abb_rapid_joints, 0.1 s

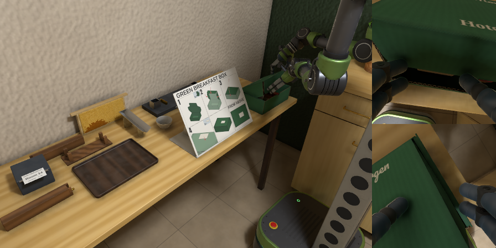R joints 13 -2 93 40 -71 90, 526 -258 159, 25 -8 -96, -42 -91 -3, 57, tips 0 -38 146, 12 36 147, -12 36 147. L joints -49 -5 87 -1 -30 132, 442 -93 140, 59 6 -80, 11 -99 1, 57, tips 0 37 145, 12 -37 147, -12 -37 147. Torso joints 838. Base. Camera -236 1117 794, 63 -54 -56, -65 -76 0
T_ROB_R: MoveAbsJ [12.9,-1.9,92.9,40.1,-70.9,90.0], vmax, fine, tool0;
T_ROB_R: g_MoveTo 57.3;
T_ROB_R: Set_thumb [0.0,-38.3,145.5];
T_ROB_R: Set_index [11.5,36.3,146.6];
T_ROB_R: Set_middle [-11.5,35.8,146.7];
T_ROB_L: MoveAbsJ [-49.2,-5.1,87.3,-0.7,-29.7,132.3], vmax, fine, tool0;
T_ROB_L: g_MoveTo 57.5;
T_ROB_L: Set_thumb [0.0,37.5,145.4];
T_ROB_L: Set_index [11.5,-37.4,146.9];
T_ROB_L: Set_middle [-11.5,-36.7,146.6];
Set_torso [838.0];
Set_base [0.0,0.0,0.0];

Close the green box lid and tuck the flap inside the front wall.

T_ROB_R: MoveAbsJ [13.0,-2.4,92.8,40.1,-70.9,89.6], vmax, fine, tool0;
T_ROB_R: g_MoveTo 55.9;
T_ROB_R: Set_thumb [0.0,-36.3,145.5];
T_ROB_R: Set_index [11.5,37.1,146.7];
T_ROB_R: Set_middle [-11.5,35.7,146.8];
T_ROB_L: MoveAbsJ [-49.0,-5.2,86.6,-0.1,-28.8,131.7], vmax, fine, tool0;
T_ROB_L: g_MoveTo 57.4;
T_ROB_L: Set_thumb [0.0,37.4,145.4];
T_ROB_L: Set_index [11.5,-36.4,146.9];
T_ROB_L: Set_middle [-11.5,-36.4,146.7];
Set_base [0.0,0.2,0.0];
